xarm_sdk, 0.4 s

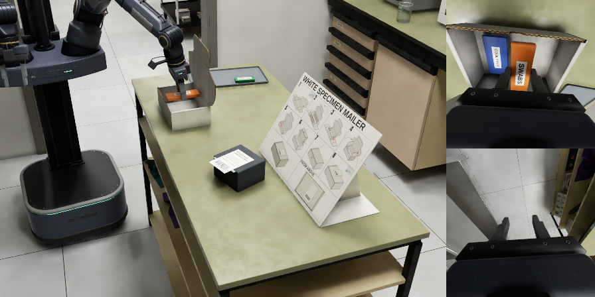R 516 -148 1022, 25 -5 -97, 21 98 0, 50. L 595 411 903, 1 13 -99, -100 10 0, 41. Base. Camera 2230 -149 1740, -77 34 -53, 41 91 0
right.set_servo_cartesian([516.2, -148.3, 1021.6, 180.0, 15.0, 168.1])
right.set_gripper_position(383)
left.set_servo_cartesian([595.1, 410.5, 902.6, -179.9, 7.5, -95.6])
left.set_gripper_position(320)
base.move(0.0, 0.0, 0.0)

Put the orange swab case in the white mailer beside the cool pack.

right.set_servo_cartesian([516.0, -148.3, 1021.7, 180.0, 15.0, 168.1])
left.set_servo_cartesian([594.7, 411.5, 847.7, -179.9, 7.5, -95.6])
left.set_gripper_position(301)
base.move(-0.1, 0.1, 0.0)
